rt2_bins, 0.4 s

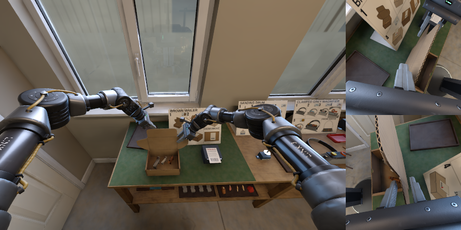R 637 -53 200, -1 61 -79, 100 1 0, 30. L 663 104 287, 13 -48 -87, -96 -27 1, 0. Base. Camera 136 -2 832, 76 -2 -65, -2 -100 0

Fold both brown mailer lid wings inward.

0 128 138 115 128 128 128 185 126 98 127 128 128 128 255 128 128 128
